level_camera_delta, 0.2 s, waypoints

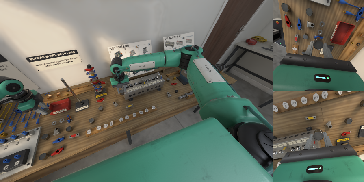R -106 496 430, 0 100 0, -94 0 -35, 34. L -548 486 271, 0 100 1, -45 0 89, 34. Base. Camera 1478, 0 76 65, 100 0 0

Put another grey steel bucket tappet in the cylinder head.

R501500500500500500487 L501500500500500500488 B509440511
